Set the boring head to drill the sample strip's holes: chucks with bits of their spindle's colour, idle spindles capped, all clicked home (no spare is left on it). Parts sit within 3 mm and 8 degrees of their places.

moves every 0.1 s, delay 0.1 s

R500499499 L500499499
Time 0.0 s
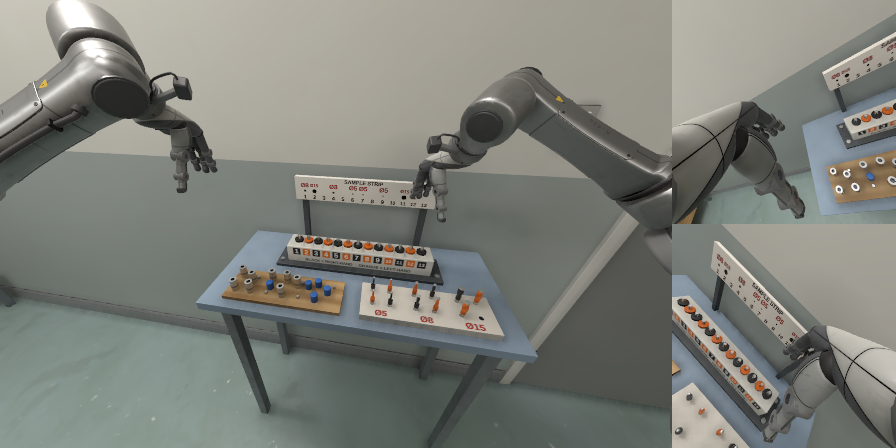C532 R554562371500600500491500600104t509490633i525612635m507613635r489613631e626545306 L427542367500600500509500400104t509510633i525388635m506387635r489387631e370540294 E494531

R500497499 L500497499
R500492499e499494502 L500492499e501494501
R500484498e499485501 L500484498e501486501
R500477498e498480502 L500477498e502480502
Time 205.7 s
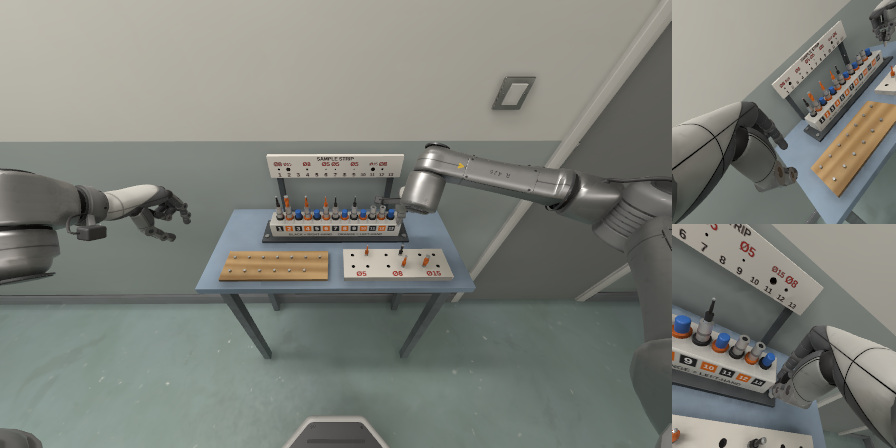C545 R548618382503599515523484596001t516537634i517561636m507548571r489545563e620558310 L410592341507598519467521408018t515473634i517425636m507453580r489456571e350522238 E500543

R465480527508485498500t501510497m500501498r500501498
R470487523507487499500t501511496i502489496m500501497
R481497515506491499500t501511497
R491504507504495500500t500510497
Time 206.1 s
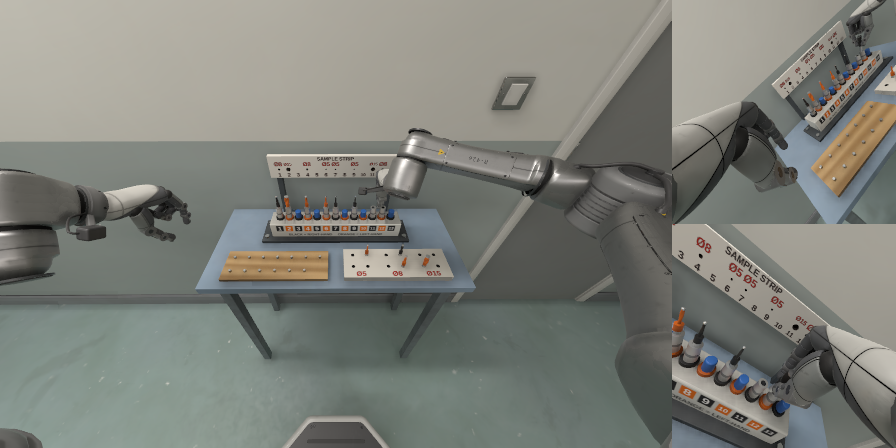C545 R534611393502597526503474597001t517538634i518561636m507549569r489546561e612556316 L410592341507598519467521408018t515473634i517425636m507453580r489456571e350521238 E500543

R498505502t501511497r500501499
Rt501508498i501493498
Rt500505499i500496499m500499501r500500501
Rm500499502r500499502
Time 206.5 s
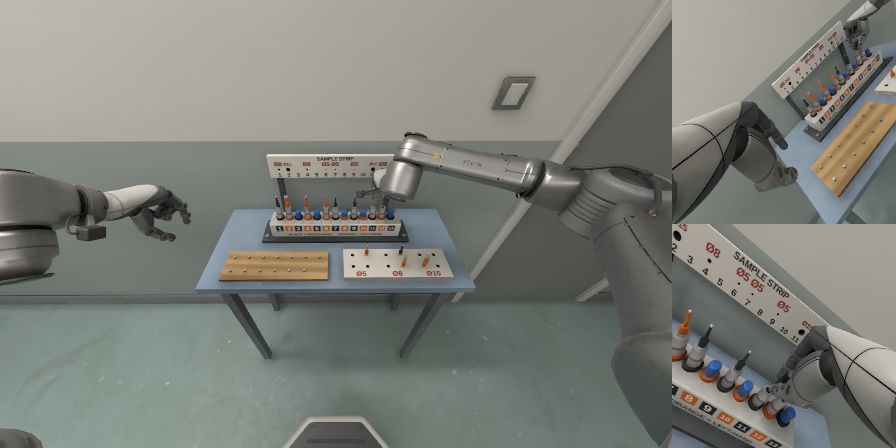C545 R532612395501596528500472596001t516538634i518561636m507549568r489547560e610557317 L410592341507598520467521408018t515473634i517425636m507453580r489456571e350521238 E500543

Rm500499503r500499503
R500500499501500501500r500499502
R499500499
hold
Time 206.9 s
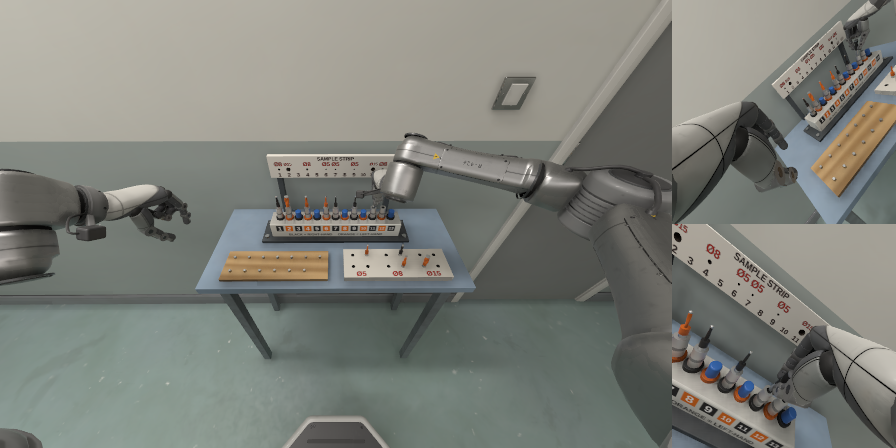C545 R532613395500596529500471596001t516537634i517562636m507548571r489545563e610558317 L410592341507598519467521408018t515473634i517425636m507453580r489456571e350521238 E500543

R501500499
R501502499
R501503498
R501502497
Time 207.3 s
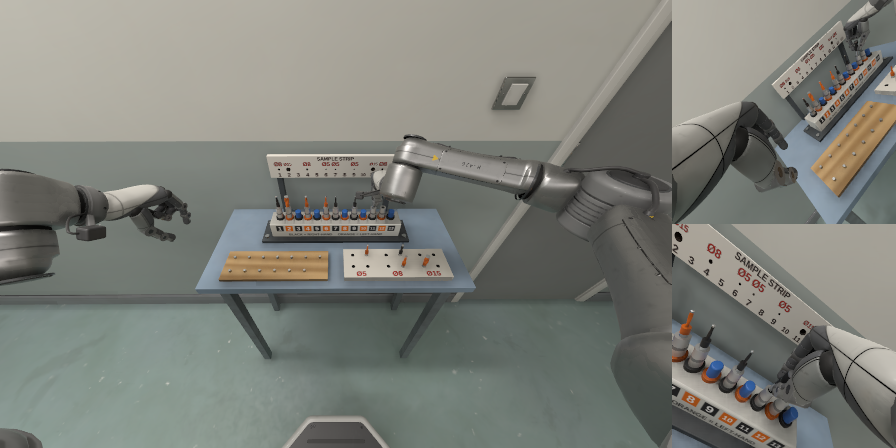C545 R531613395500596529500471596001t516537634i517562636m507548571r489545563e610558317 L410592341507598519467521408018t515473634i517425636m507453580r489456571e350521238 E500543

R501501497499500500500
R501502501493500500500
R501501506487500500500
R501500505489500500500
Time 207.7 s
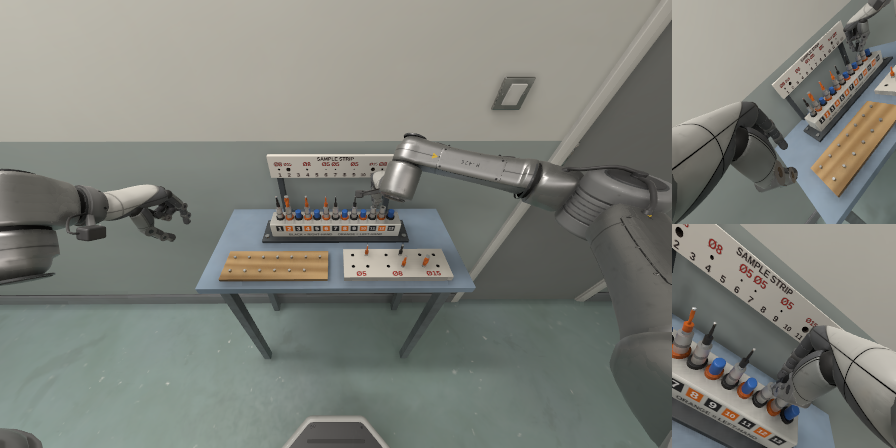C545 R531614395501597523500477597001t516538634i517561636m507548571r489545563e609558318 L409592341507598520467521408018t515473634i517425636m507453580r489456571e350522238 E500543

Rt500506498i501494498
R501498499t500505498
Rt500505498i501495498
R501499500499500500500t500505499
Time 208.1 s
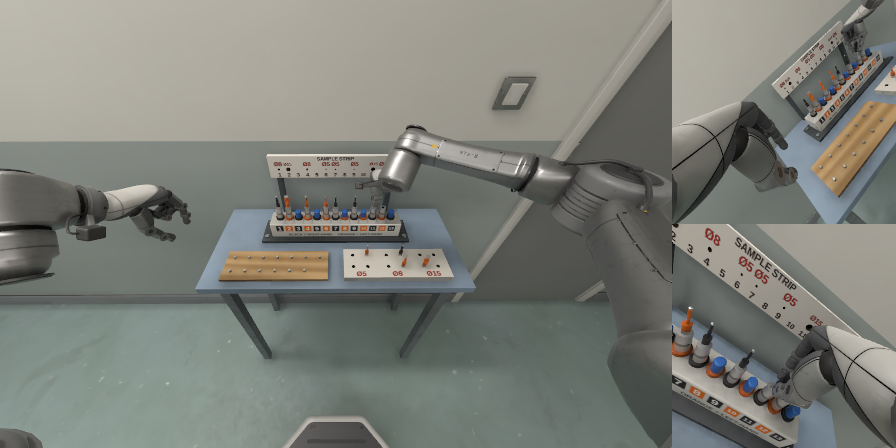C545 R531614396501599516500484599001t516538634i518561636m507548571r489545563e607556319 L410592341507598519467521408018t515473634i517425636m507453580r489456571e350521238 E500543

R501504503493500500500t500505499m500500501
R501507505488500500500
R500508504491500501500
R501506501t500504499i500496499
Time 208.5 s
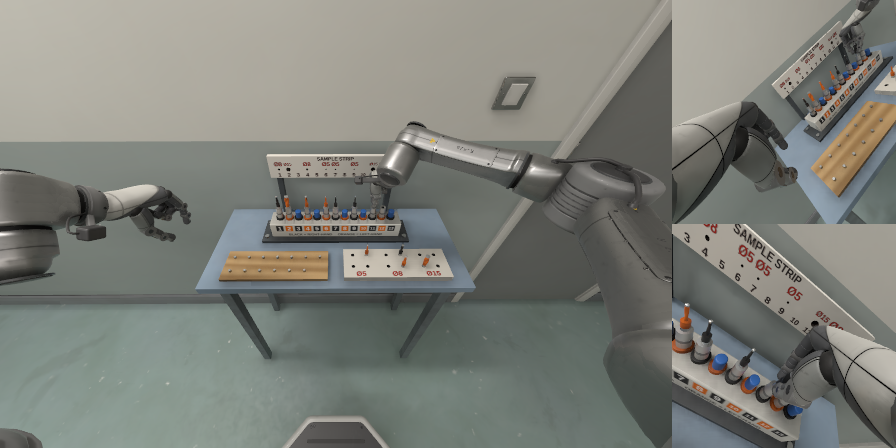C545 R531617397501600504500496600001t516538634i518561635m507548572r489545563e605557320 L410592341507598519467521408018t515473634i517425636m507453580r489456571e350521238 E500543

R502504499500500500500t500501500i500499500
Rt500499500i500501500
R501502499
Rt500499500i500501500
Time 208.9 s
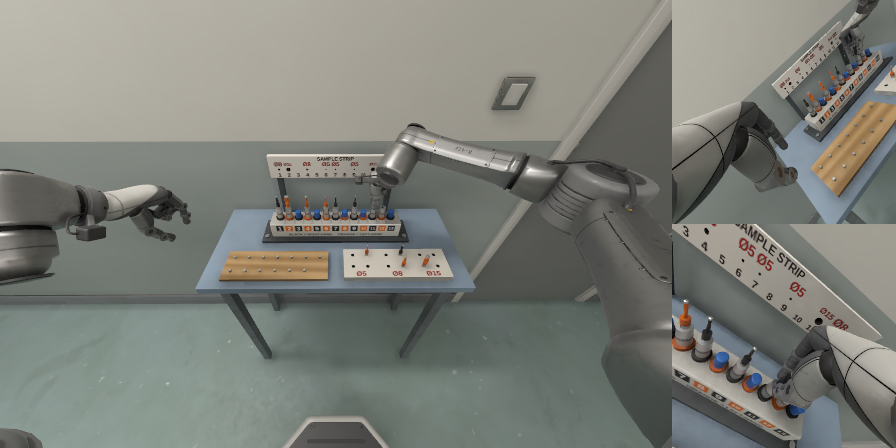C545 R531618397500600503500497600002t516537634i518562636m507548572r489545563e604557321 L410592341507598520467521408018t515473634i517425636m507453580r489456571e350521238 E500543

Rt500499500i500502500
Rt500497500i500504500
Rt499493500i499507500m500500503r500499502
Rt499495500r500499505
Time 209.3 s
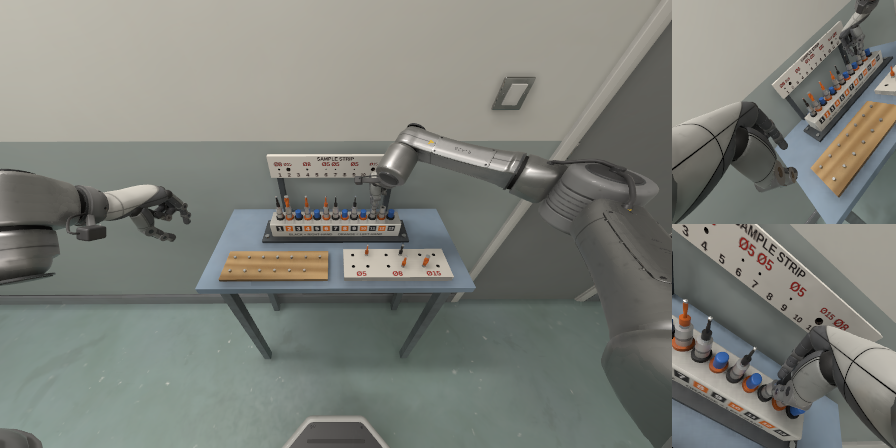C545 R531618397500600503500497600006t516534634i518564635m507548571r489545563e604558321 L410592341507598520467521408018t515473634i517425636m507453580r489456571e350522238 E500543

Rt500498500i499504500m500500504r500499506
Rm500500505r500499505
Rm499500506
R501500499m499500507
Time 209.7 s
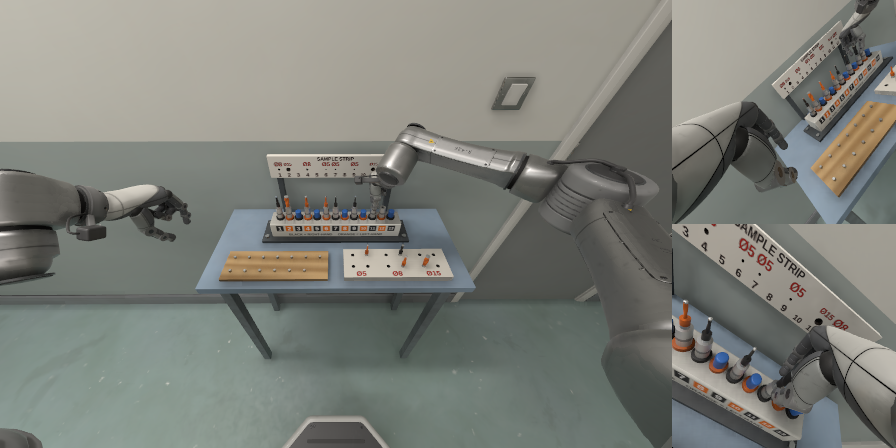C545 R531618397501600504500496600012t515531634i517570635m507547574r489543570e604557321 L410592341507598520467521408018t515473634i517425636m507453580r489456571e350522238 E500543

R501495499m499500508r500500501
R501487498m500501509
R502471497m500501509
R504461492500499500500m500500501
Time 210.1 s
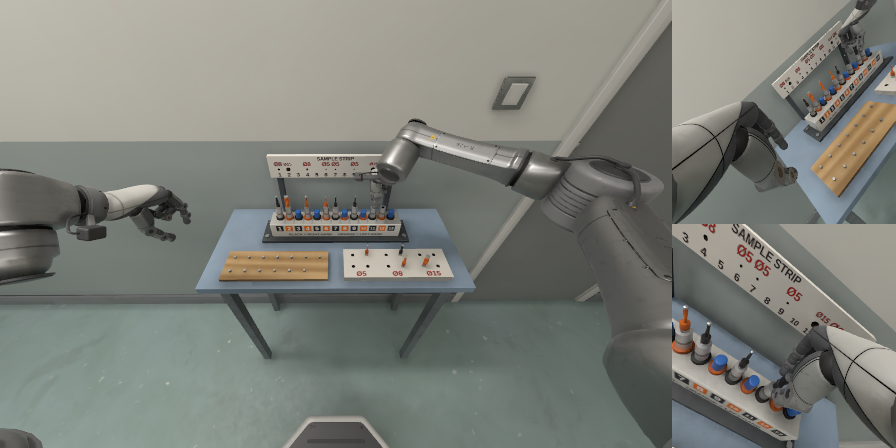C545 R531614397500600503500497600012t515531634i517570635m506547584r489543571e604556321 L410592341507598519467521408018t515473634i517425636m507453580r489456571e350522238 E500543

R511472478500496500500m500500497
R518492464499493500500
R523511458499493500500m500499497
R522522458499493501500m500499498e533513475
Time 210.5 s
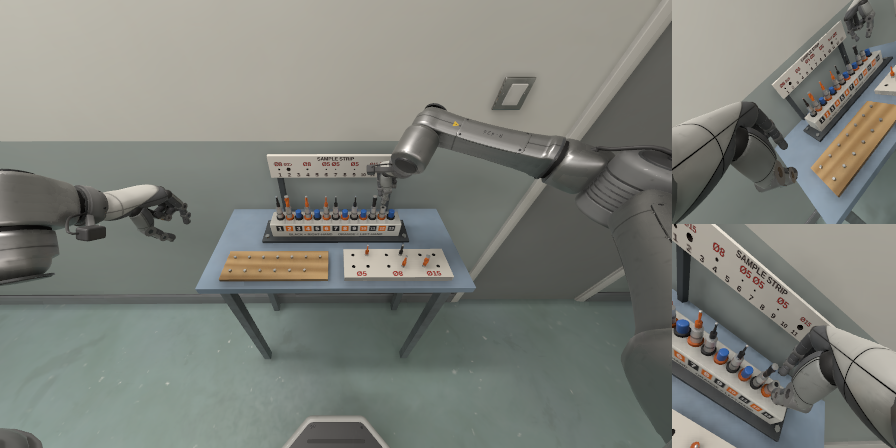C545 R537606387501600504494496600012t515531634i517570635m507548582r489543571e612550316 L410592341507598520467521408018t515473634i517425636m507453580r489456571e350521238 E500543

R521528459499493501500e529513475
R520529459498493500500t500501500i499499500m500500499e528510475
R521529459498493500500
R520527460499493500500
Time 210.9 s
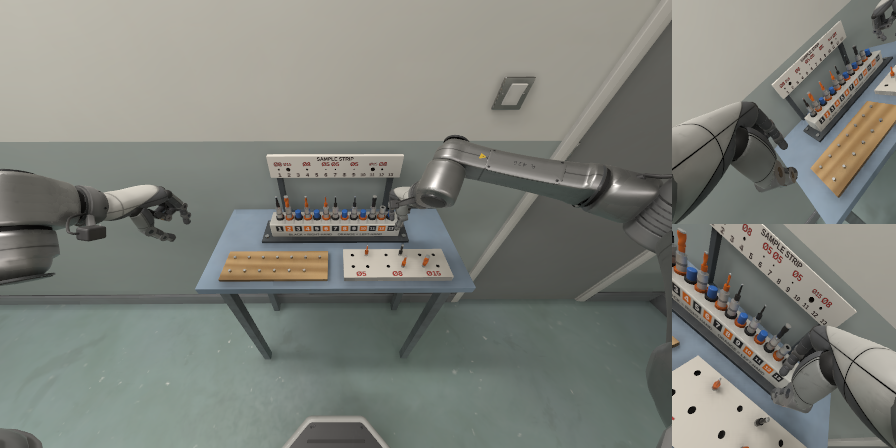C545 R545617370500600503484497599011t515531634i516569635m507547581r489543571e625553305 L409592341507598519467521408018t515473634i517425636m507453580r489456571e349521238 E500543

R518523464499494500500
R515520470499495500500
R510514480499496500500
R506508488
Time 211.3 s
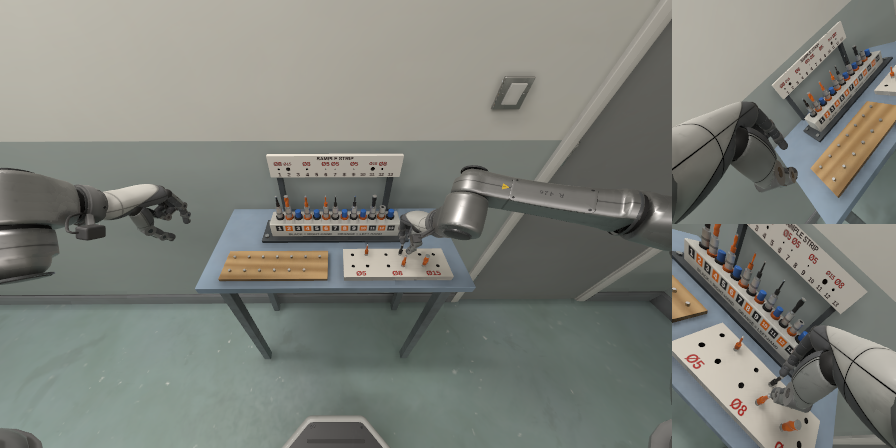C545 R551626356500600503476497597010t515532634i516569635m507547580r489543571e634556295 L409591342507598520467521408018t515473634i517425636m507453580r489456571e349521238 E500543

R502503493
R501501497
hold
hold
R501508499
